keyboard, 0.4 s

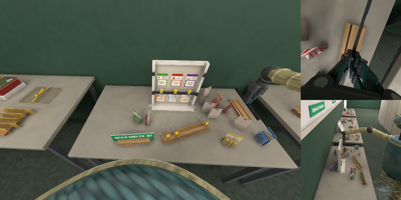R 722 589 590, 0 100 1, 100 0 -8, 6. Base. Head 33 45. Camera 693, 0 71 71, 100 0 0

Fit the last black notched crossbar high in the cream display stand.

> a66 r64 s14 e10 x5
